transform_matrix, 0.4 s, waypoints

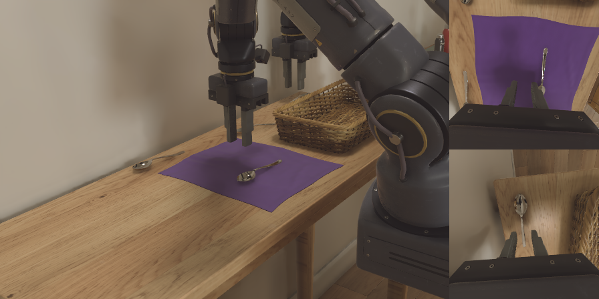R 613 -356 55, 0 0 -100, -100 1 0, 28. L 469 64 67, 1 0 -100, -100 3 -1, 28. Base. Camera -180 867 452, 60 -71 -37, -77 -63 -5
right matrix: -0.012 -1.000 -0.004 0.613 -1.000 0.012 0.000 -0.356 0.000 0.004 -1.000 0.055; gripper: 0.028
left matrix: -0.031 -0.999 0.011 0.469 -1.000 0.031 0.000 0.064 -0.001 -0.011 -1.000 0.067; gripper: 0.028
base: 0.000 0.000 0.000

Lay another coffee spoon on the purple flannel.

right matrix: -0.012 -1.000 -0.005 0.613 -1.000 0.012 -0.001 -0.356 0.001 0.005 -1.000 0.056
left matrix: -0.092 -0.994 0.053 0.627 -0.996 0.092 -0.002 0.120 -0.003 -0.053 -0.999 0.054
